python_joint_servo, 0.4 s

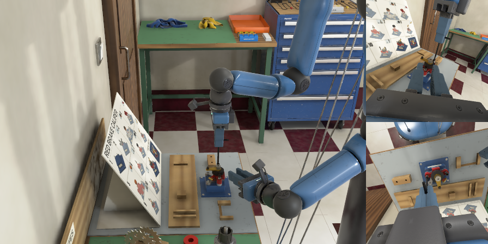R joints -28 3 106 0 -109 -151, 406 -46 161, 0 0 -100, 2 100 0, 4. L joints 22 -19 87 84 -79 68, 367 96 128, 48 -86 -17, -87 -49 0, 20. Torso joints 836. Base. Camera 556 1164 881, -2 -88 -47, -100 3 -1
right.servo_j([-0.482, 0.049, 1.852, -0.003, -1.901, -2.643])
right.gripper.move(0.004)
left.servo_j([0.381, -0.339, 1.513, 1.463, -1.387, 1.195])
left.gripper.move(0.020)
torso.move(0.836)
base.move(0.000, 0.000, 0.000)

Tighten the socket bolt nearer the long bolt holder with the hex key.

right.servo_j([-0.480, 0.043, 1.848, 0.002, -1.887, -2.166])
right.gripper.move(0.000)
left.servo_j([0.380, -0.337, 1.512, 1.463, -1.386, 1.197])
